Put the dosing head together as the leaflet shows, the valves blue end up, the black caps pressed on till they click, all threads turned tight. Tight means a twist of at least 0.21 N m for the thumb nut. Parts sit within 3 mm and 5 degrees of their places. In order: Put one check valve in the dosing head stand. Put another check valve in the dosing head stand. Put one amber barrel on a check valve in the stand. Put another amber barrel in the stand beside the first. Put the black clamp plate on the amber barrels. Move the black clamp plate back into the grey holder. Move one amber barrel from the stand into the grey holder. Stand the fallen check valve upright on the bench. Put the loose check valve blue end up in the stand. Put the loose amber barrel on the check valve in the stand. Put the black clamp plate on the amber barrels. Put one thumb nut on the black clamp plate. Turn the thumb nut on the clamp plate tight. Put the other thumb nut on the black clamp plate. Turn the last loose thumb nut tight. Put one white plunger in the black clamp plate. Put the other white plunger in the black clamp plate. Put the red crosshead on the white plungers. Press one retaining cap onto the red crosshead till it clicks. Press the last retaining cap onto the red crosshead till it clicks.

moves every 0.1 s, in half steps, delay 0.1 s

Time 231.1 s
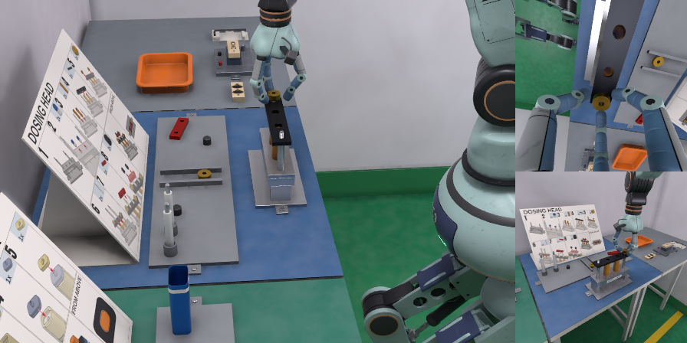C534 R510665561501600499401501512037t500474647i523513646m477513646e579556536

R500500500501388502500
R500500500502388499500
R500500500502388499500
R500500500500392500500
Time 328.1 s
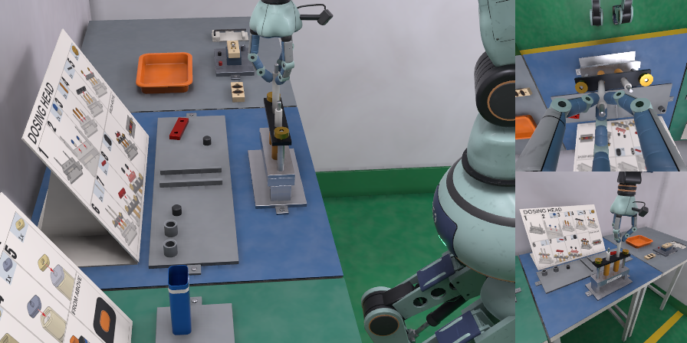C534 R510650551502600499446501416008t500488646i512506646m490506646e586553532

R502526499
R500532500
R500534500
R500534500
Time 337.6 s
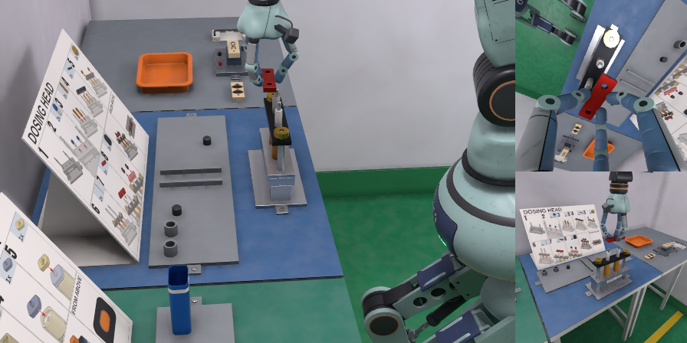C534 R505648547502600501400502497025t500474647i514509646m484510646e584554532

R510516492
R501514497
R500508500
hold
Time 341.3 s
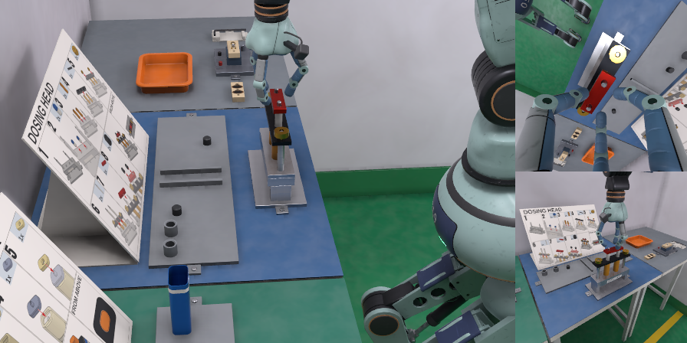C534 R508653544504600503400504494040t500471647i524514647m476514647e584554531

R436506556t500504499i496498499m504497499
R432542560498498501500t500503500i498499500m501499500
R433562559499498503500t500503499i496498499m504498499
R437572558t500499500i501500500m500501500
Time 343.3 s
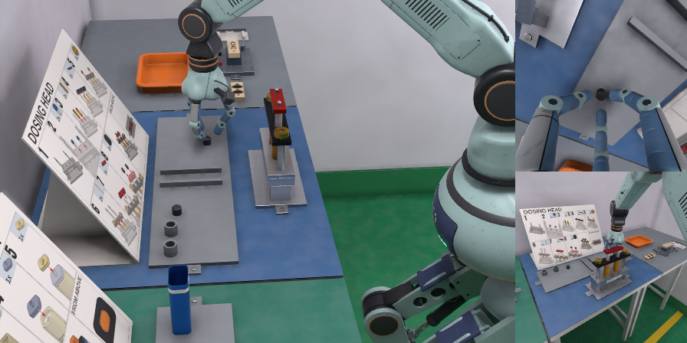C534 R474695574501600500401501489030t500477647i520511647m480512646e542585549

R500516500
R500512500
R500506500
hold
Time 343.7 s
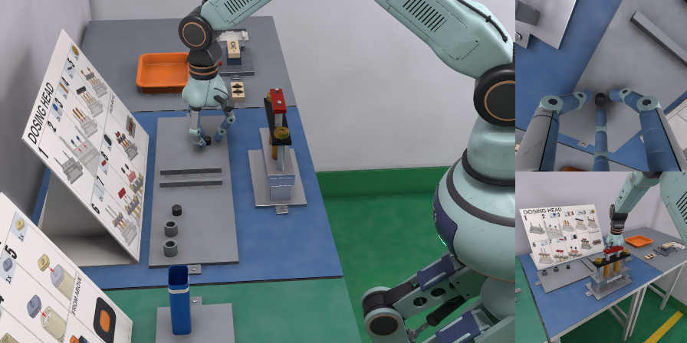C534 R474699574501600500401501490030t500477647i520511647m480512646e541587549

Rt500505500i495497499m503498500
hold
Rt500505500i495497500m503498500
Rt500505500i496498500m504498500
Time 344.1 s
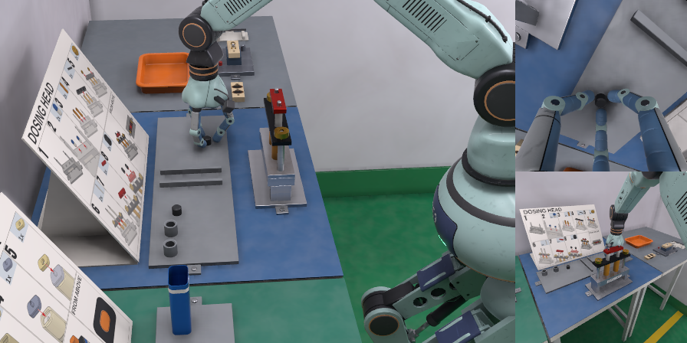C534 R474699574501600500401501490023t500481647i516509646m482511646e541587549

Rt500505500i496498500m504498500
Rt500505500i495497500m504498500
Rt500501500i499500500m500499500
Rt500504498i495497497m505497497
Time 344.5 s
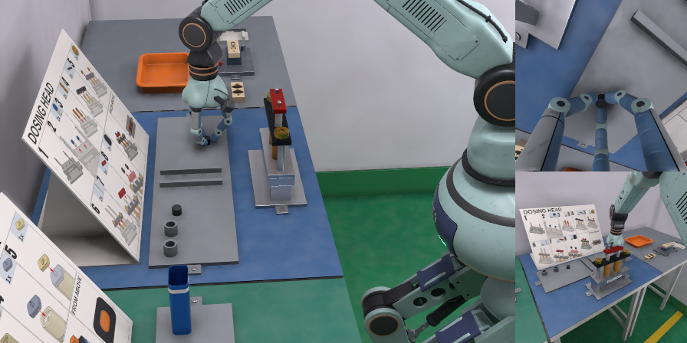C534 R474699574501600500401501490015t500486647i513508647m485509647e541587549

Rt500508495i490494493m510494494
Rt500511494i486492491m514492492
Ri487493493
Ri488493493
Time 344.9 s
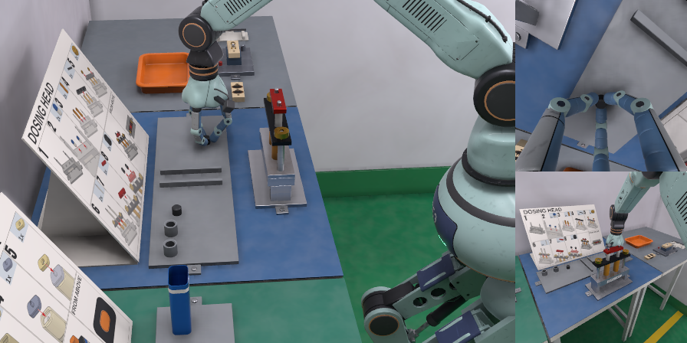C534 R474699574501600500401501490013t500487646i511507646m486508646e541587549

hold
hold
R502482499500498500500
R504462498500494500500
R510442494500484500500
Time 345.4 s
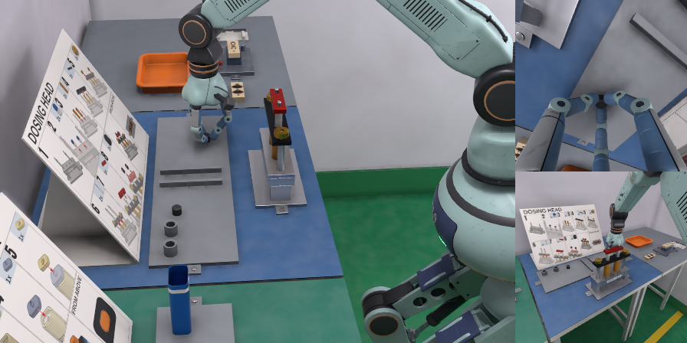C534 R475696574501600500401501488012t500487646i512507646m486508646e542586549

R517428489500474500500
R530420479500468500500
R541418473500466500500
R549418467500464500500
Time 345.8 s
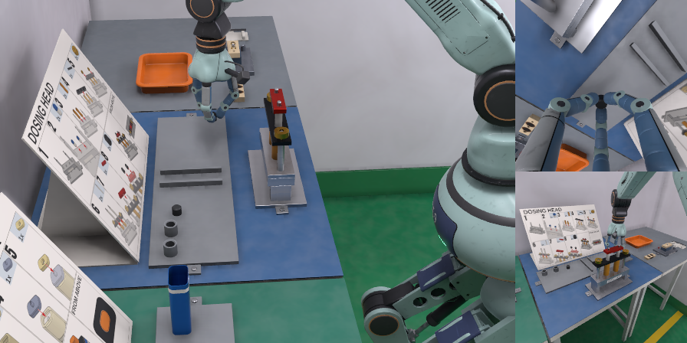C534 R480680571500600500405500469012t500487646i512507646m486508646e549577546

R555422465499462498500
R557428464499464498500
R558432461499464498500
R563434459499462498500
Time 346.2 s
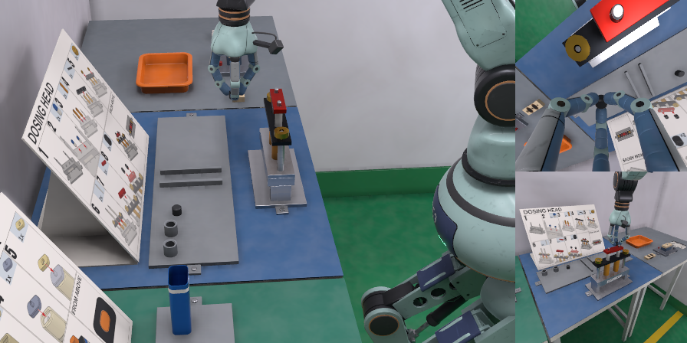C534 R492664563500600501417500444012t500487646i512507646m486508646e564564540

R565440458499464498500
R563448459499468498500
R556460462499472498500
R543478472499478498500
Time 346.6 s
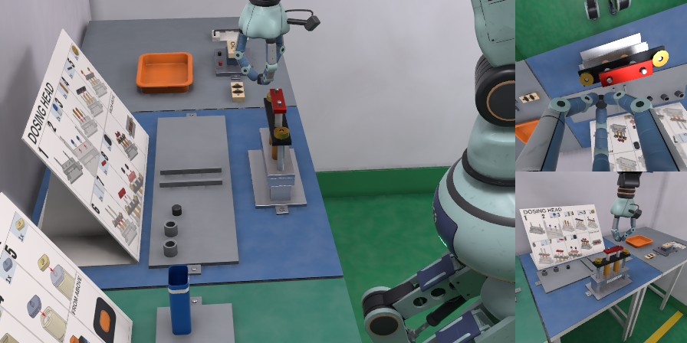C534 R505651554500600501435500424012t500487646i512507646m486508646e581555534

R529494482499484498500
R515508490
R505514496499498498500
R500510500
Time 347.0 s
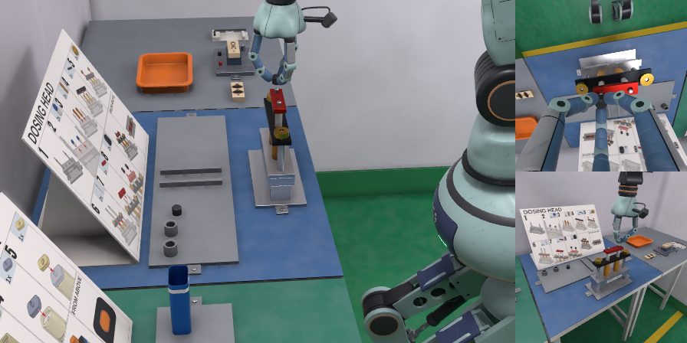C534 R511650551500600500443500418012t500487646i512507646m486508646e589553531

hold
hold
hold
R500502500
R500506500
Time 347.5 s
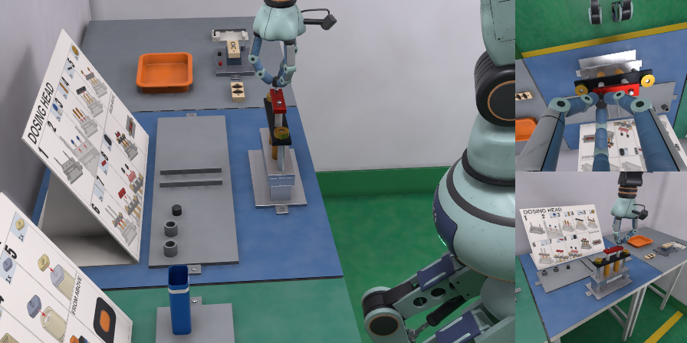C534 R511651551501600500443500418012t500487646i512507646m486508646e588553532

R500506500
R500506500
R500506500
R500508500
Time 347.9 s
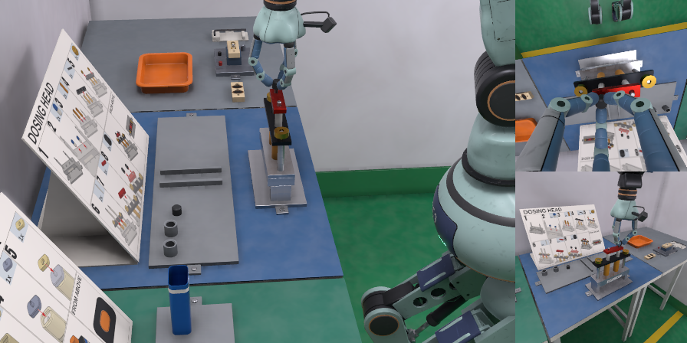C534 R511653551501600500443500418012t500487646i512507646m486508646e588553532

R500510500i488494493
R500510500
R500506500
hold
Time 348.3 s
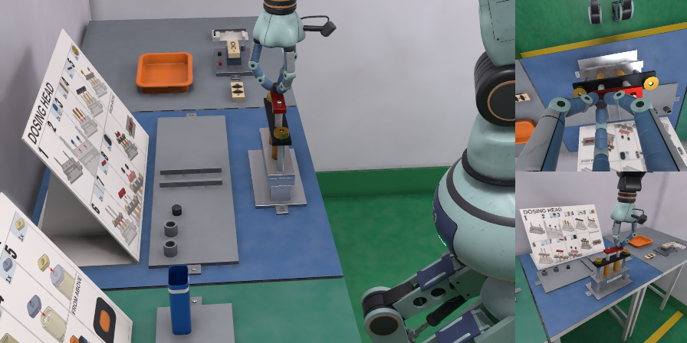C534 R511654551501600500443500418012t500487646i511507646m486508646e587553532

R500502500
hold
Rt500512494i485492491m515491491
R498506501t500518490i477488485m523486485
R498512501t500519489i476487484m524486484
R500516500i476487483m524486483
R500518500m525486483
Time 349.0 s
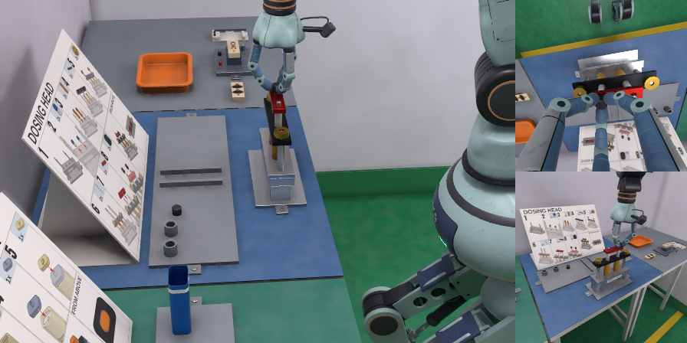C534 R511655551500600500443500418011t500488645i511507645m486508645e586553532

hold
hold
R500508500
R500500500
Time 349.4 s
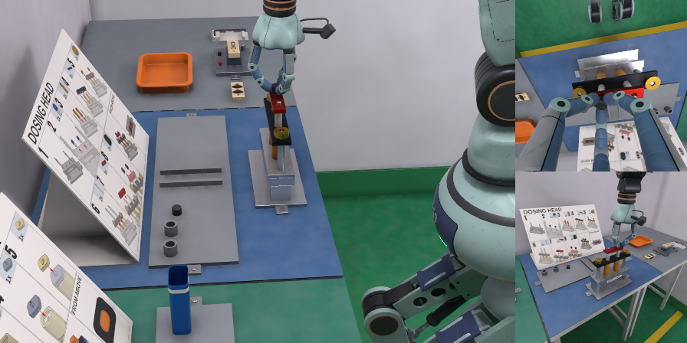C534 R511655551500600500443500418011t500488645i511507645m486508645e586554532

R500494500
R502490499
R500490500
hold
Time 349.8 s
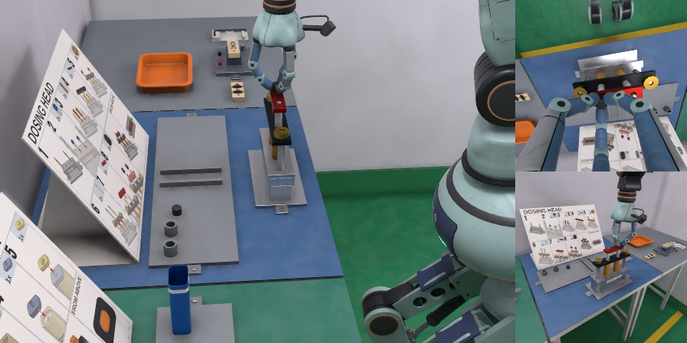C534 R511654551501600500443500418011t500488645i511507645m486508645e587553532

hold
hold
R502506499
R502512499t500514492i482489488m519489489
R500510500t500505498i493496497m507496497
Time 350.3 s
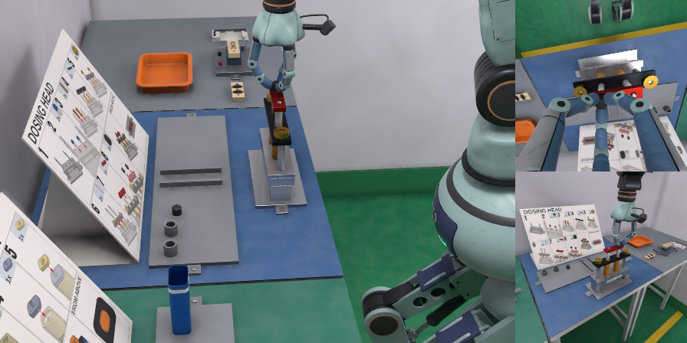C534 R511654551501600500443500418011t500488645i511507645m486508645e587553532

Rt500499500i501501500m499500500
Rt500497500i502502500m497502500
Rt500495500i504502500m496502500
Rt500492500i507504500m494503500
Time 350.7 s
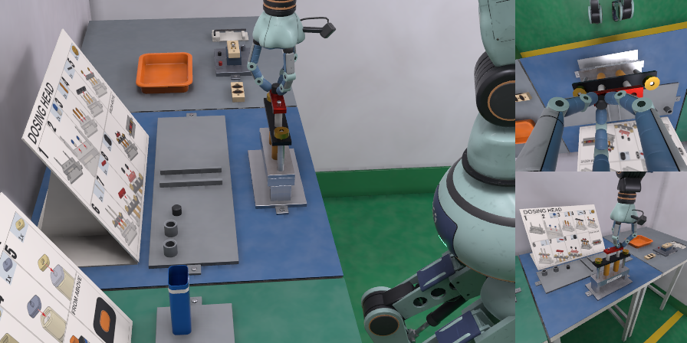C534 R511655551500600500443500418017t500485646i513508646m484510646e586553532

Rm496502501
Rt500496501i504502501m499500501
hold
hold
hold
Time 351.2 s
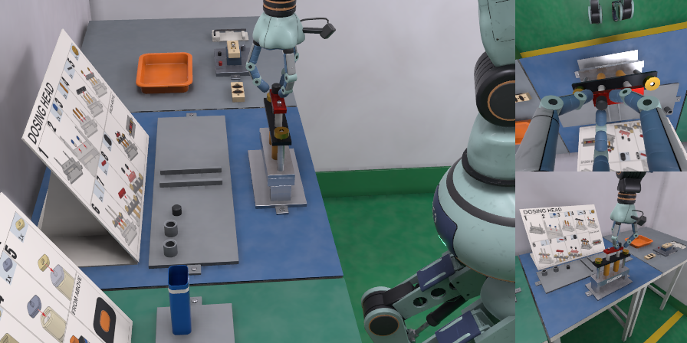C534 R511655551501600500443500418029t500478647i519511646m480511647e586553532

hold
R499476498t500499500i501500500
R494456496500498500500
R474460478500492500500
R449478458500488500500m500501500
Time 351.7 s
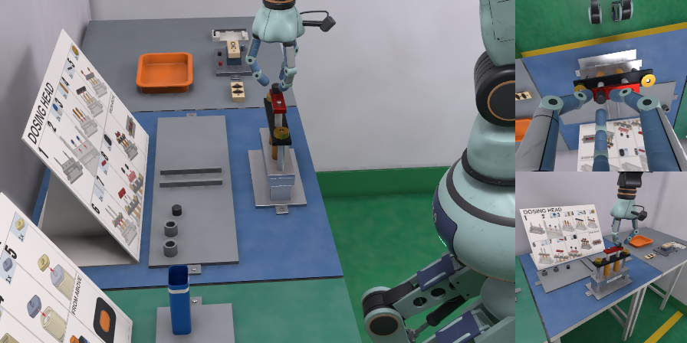C534 R510651550501600500443500418029t500477647i520511647m480511647e588553532

R431512448500486500500
R427540443500484500500
R429556442498484501500
R433562445498486501500
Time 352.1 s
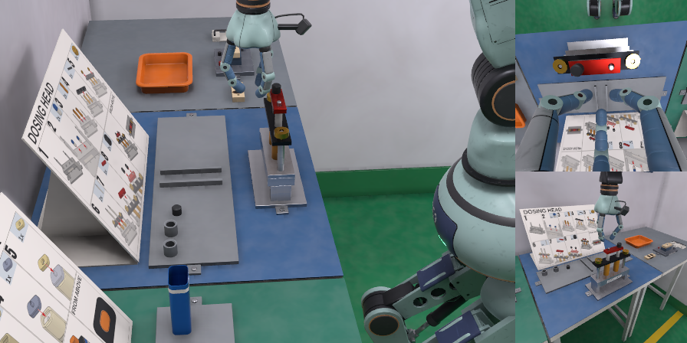C534 R497652540501600501452501412030t500477647i520511647m481512647e577557531

R433566447501486502500
R433570447501484502500
R438570448498484501500
R438574449498484501500
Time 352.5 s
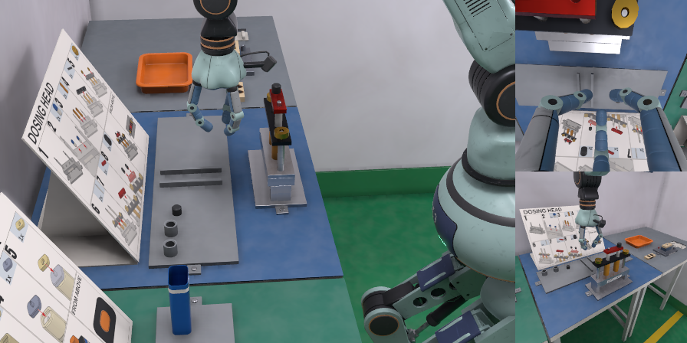C534 R483666528501600501462502407030t500477647i520511647m480512647e561566529

R439576451499484503500
R440578453499486503500
R453568463499488503500
R465558471499490503500
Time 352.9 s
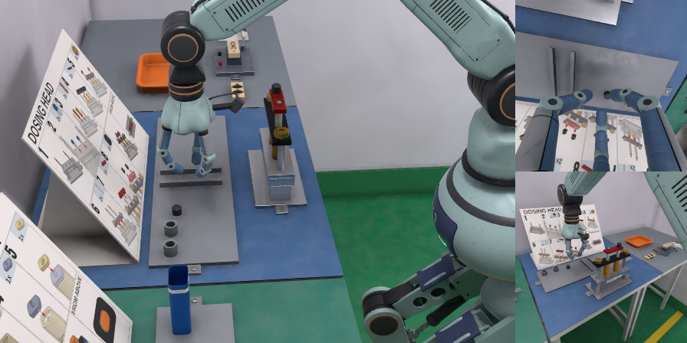C534 R469682517502600501473501404030t500477647i520511647m480512647e545579524

R475544482499492503500
R485532489499494503500
R494516496
R500506500500500500500
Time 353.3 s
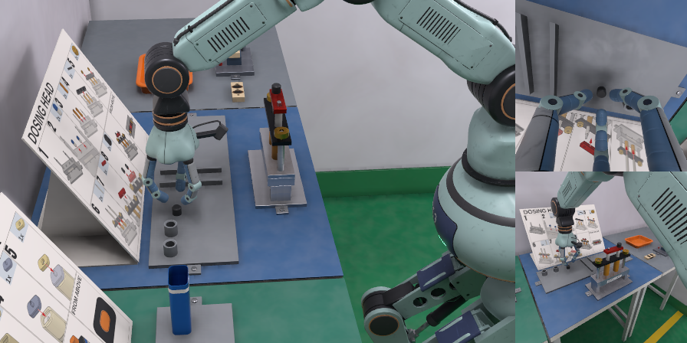C534 R463692512501600500480501402030t500477647i520511647m480512647e539587522

hold
R500500500
R500500500
R500510500
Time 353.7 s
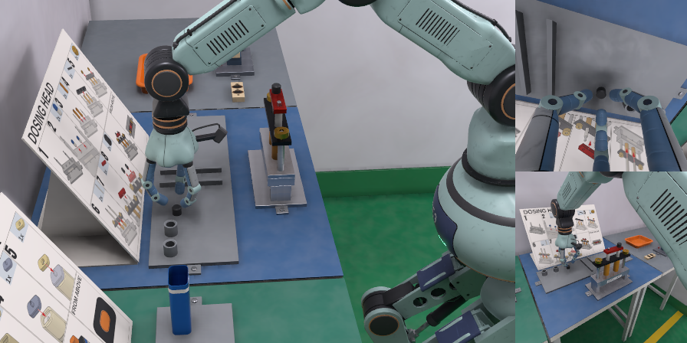C534 R463693512501600500480501402030t500477647i520511647m480512647e538588522

R500520500
R500524500
R500522500
R500516500
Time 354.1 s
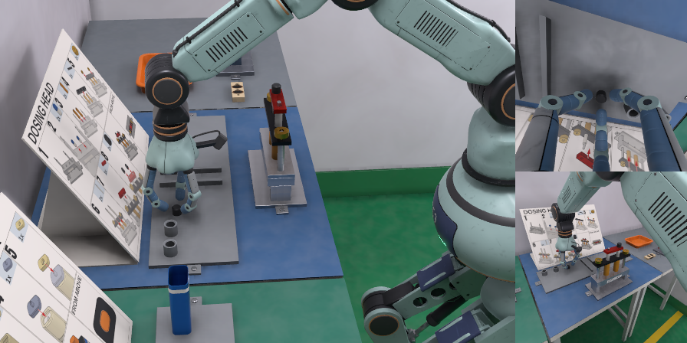C534 R463697512501600500480501402030t500477647i520511647m480512647e537589521

R500512500
hold
R500502500
Rt500506500i496498500m504497500
